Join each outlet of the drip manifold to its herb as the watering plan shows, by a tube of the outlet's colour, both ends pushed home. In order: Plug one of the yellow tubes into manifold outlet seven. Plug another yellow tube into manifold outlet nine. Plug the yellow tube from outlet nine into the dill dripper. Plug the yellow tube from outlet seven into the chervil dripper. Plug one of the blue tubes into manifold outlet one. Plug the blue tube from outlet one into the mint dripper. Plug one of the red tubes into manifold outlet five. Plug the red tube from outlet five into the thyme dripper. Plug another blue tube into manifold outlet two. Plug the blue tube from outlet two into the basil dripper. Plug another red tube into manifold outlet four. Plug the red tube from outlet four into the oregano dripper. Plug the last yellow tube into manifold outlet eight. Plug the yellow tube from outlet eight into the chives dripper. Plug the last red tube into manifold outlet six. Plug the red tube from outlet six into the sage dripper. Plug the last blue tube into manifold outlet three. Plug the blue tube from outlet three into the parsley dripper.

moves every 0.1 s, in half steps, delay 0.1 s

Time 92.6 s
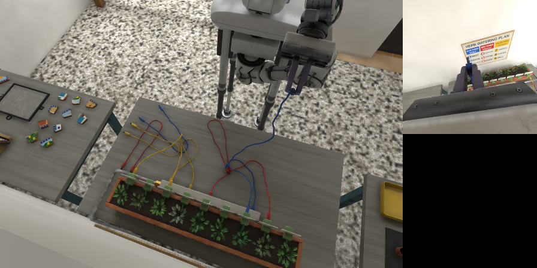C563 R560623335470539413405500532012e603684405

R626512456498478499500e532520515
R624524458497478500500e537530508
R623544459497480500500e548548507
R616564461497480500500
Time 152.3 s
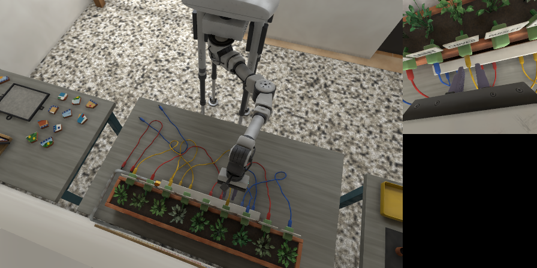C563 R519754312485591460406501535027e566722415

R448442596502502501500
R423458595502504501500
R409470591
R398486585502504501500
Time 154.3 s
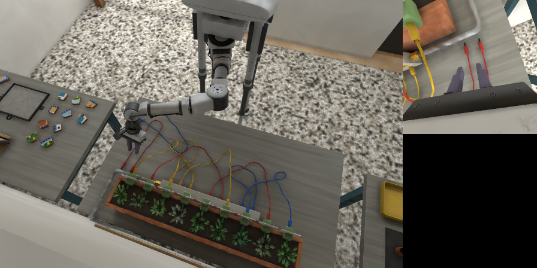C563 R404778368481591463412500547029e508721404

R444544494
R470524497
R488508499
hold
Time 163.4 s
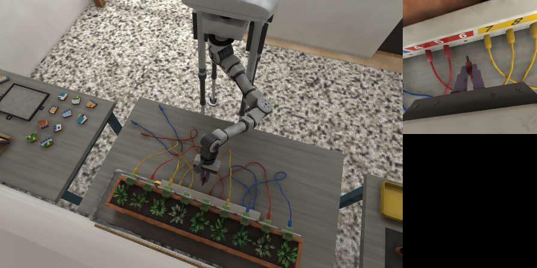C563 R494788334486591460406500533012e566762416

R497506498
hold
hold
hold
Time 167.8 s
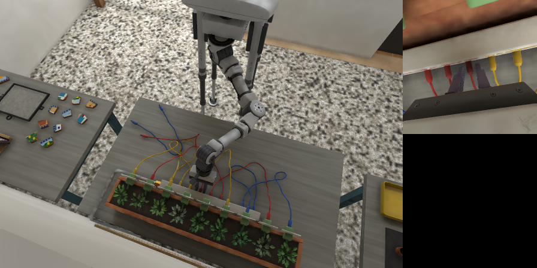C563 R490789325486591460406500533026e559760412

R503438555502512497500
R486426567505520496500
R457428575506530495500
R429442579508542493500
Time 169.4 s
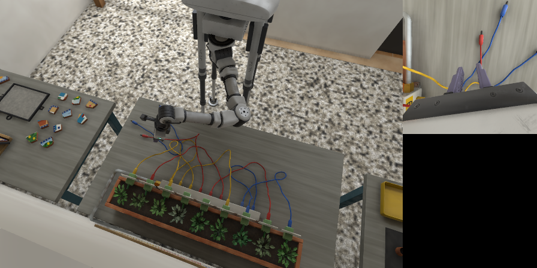C563 R433776390461592505510499600029e536760404

R462538536501520506500
R481522518499510504500
hold
R499502502
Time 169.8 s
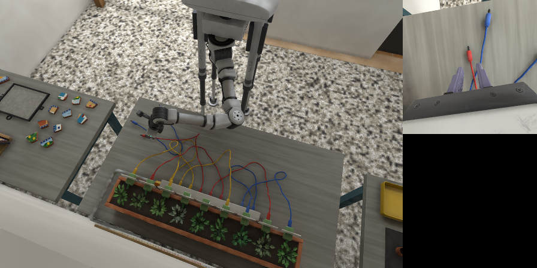C563 R426783397459591510523500597029e533764405

hold
hold
R493504502500502500500
R484512505500504500500
R471524508500506500500
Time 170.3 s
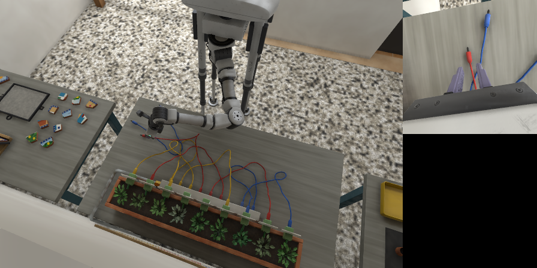C563 R424784398459591510525500597029e531765405

R467532510500506500500
R474534508500504500500
R486532505
R494522501
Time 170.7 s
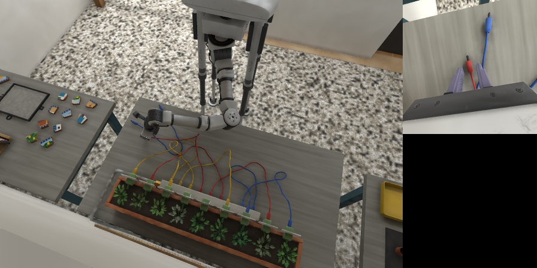C563 R419790399459591512528500596029e527767405

R497514500
R500508500
hold
hold
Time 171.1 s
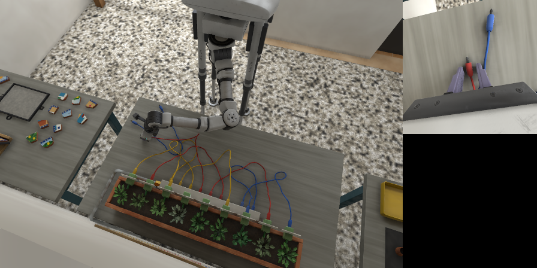C563 R418793399459590512527500596029e527768405

R500502500500502500471
hold
hold
hold
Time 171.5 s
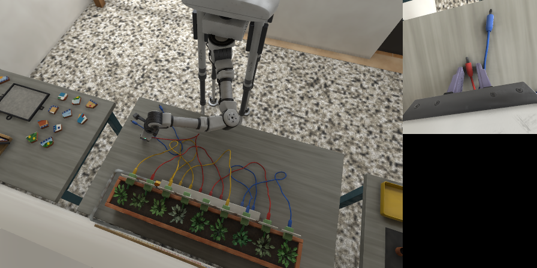C563 R418793400459590512528500596019e527768405

R501502498
hold
hold
hold
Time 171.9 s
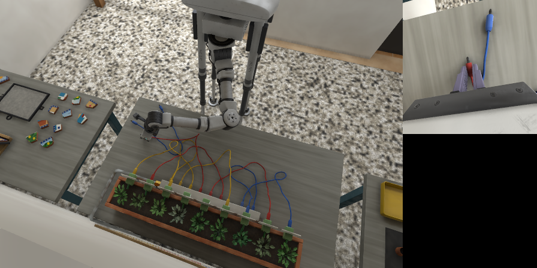C563 R418793399459590512528500596013e527768405

R505482494500496497500
R510456490500494497500
R517420485500490497500
R523396480501488496500
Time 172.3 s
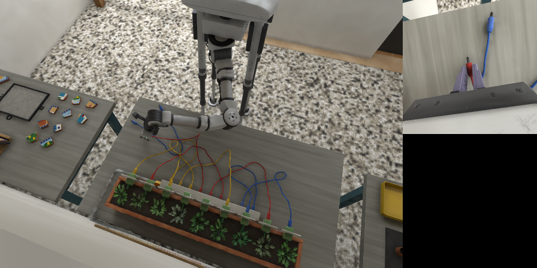C563 R420784397460591510524500597012e528762404

R531388473501484496500
R537394468501480496500
R555414452502468494500
R574440434502458491500e540458501
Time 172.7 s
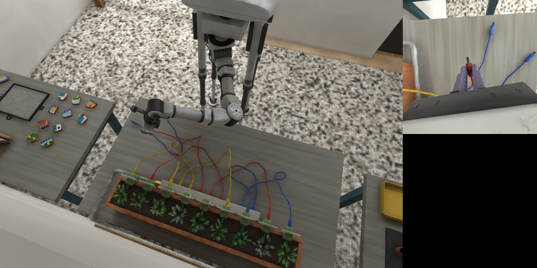C563 R429762390463593504507498600012e531748401

R589468422500450490500e549476505
R594488419500446490500
R595496417498444493500e566478513
R596498415496442495500e570462517
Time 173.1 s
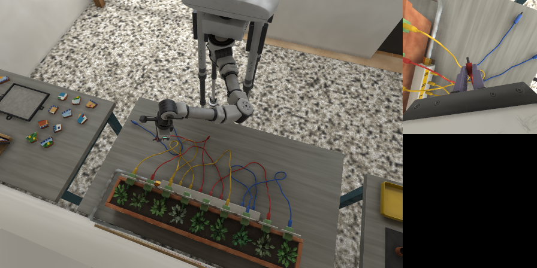C563 R449757372469595491468499595013e543743403

R596496415497442498500e566466519
R595496417496444499500
R595498417494444501500
R594498416492444504500
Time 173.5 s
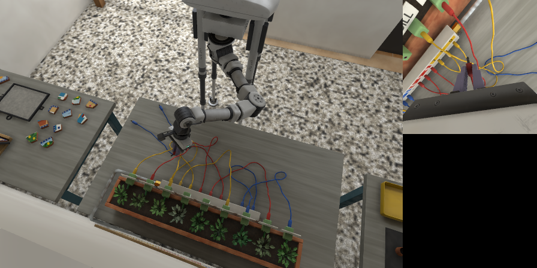C563 R470757354477595477431501573013e556738408

R580502413491448505500
R562510411491452505500
R534522415491458505500
R506530424494468505500
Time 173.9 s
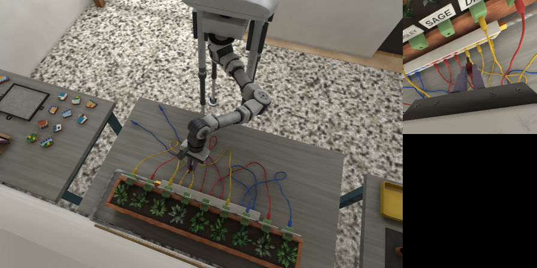C563 R483759335484592464410501543013e559738409

R492526445495478504500
R489518466496488502500
R492510484
hold
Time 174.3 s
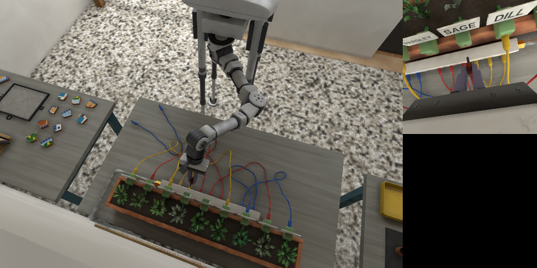C563 R482763327486591461406500533013e554739407

hold
hold
R498500493500498500500
R494500485
R490500477500498500500
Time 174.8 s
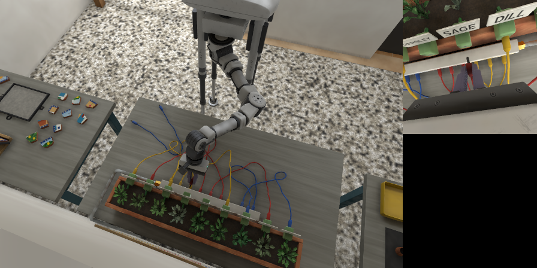C563 R481763325486591460405500532012e553739406

R490500474
R491500475
R493500477
R492498478
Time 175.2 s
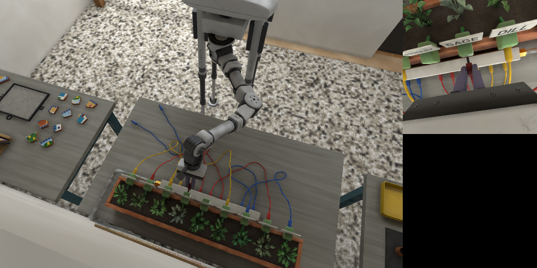C563 R479763320487591461405500532013e548737405

R492500478
R492500481
R495500484
R495500486
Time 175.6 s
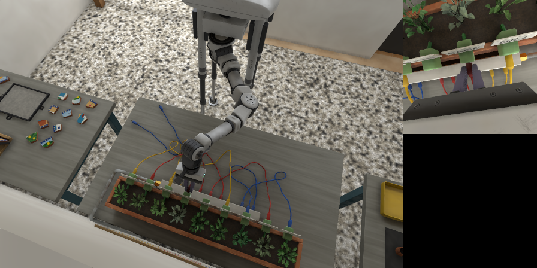C563 R478763318487592462405500532012e544736404

hold
hold
R498500496
R500500500
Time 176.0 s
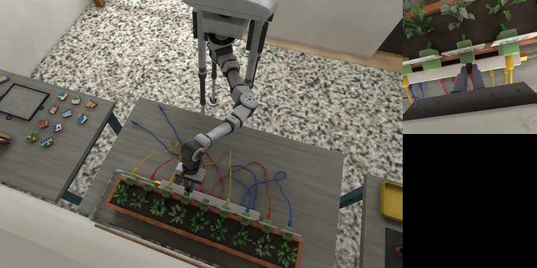C563 R478763318487592462405500532012e545736404

R500500503496498502500
hold
hold
R502500501500500500515
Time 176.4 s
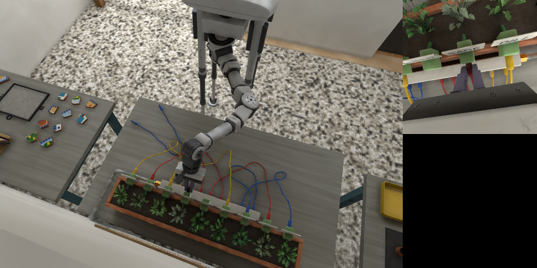C563 R478763318487591460405500531012e546737404

R502500501500500500513
hold
hold
hold
hold
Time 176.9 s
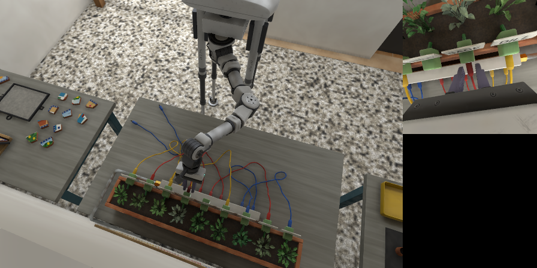C563 R479763318487591460405500531025e546737404

R500498503
R503486512500502500500
R506470528501506498504
R507458556505516494500
R502456585507528491500
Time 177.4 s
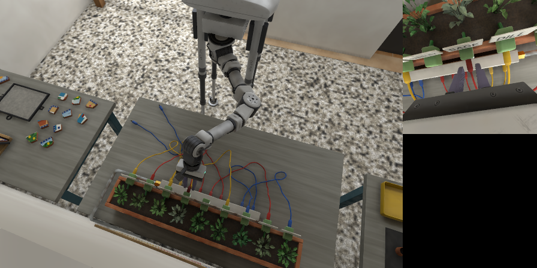C563 R480759323486591461406501535028e550734406

R483480603510542487500
R463512616512556484500
R454528621514566483500e504520501
R452528623515572484500e497520498
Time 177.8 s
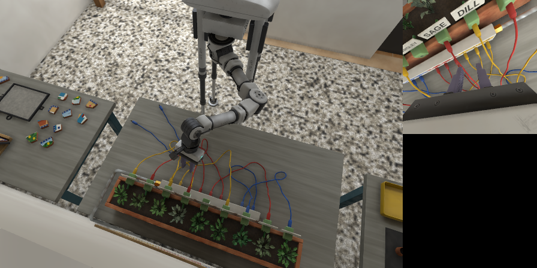C563 R475757345484595472424507565029e555735408

R450524623515578487500e500494500
R448520625516580492500e500488500
R451522624516580495500
R450518623516582499500e486506495
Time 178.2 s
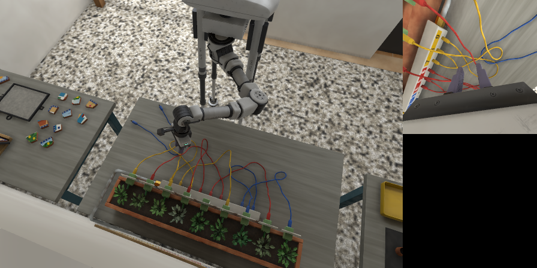C563 R465762372482598491471503596029e554735407

R450520623515582504500e482500494
R450522623512578507500
R451528622513576510500
R452534617513572513500
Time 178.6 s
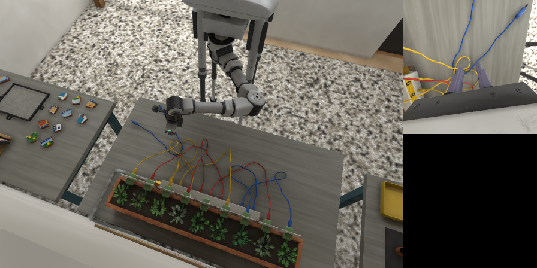C563 R453767401480597514536494593029e550739405

R454540611511566516500
R456544608509560517500
R460550600509554517500
R466554590508546516500
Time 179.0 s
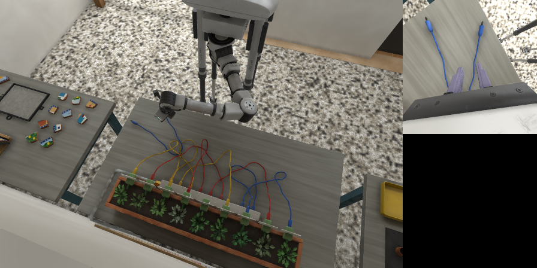C563 R445775422479594528571495570029e543751404

R474542566506534512500
R484526543504520508500
R492512519502508504500
R498504506
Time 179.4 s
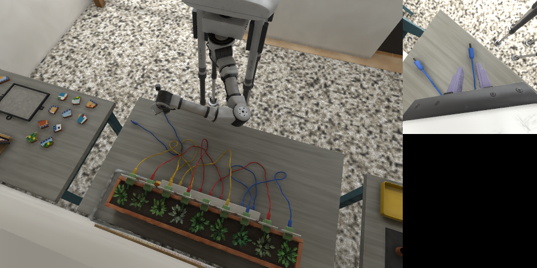C563 R440783434478591536585499553029e539758404

hold
R500500500500500500500
R499502502
R498506509500502500500
R494512518500504500500
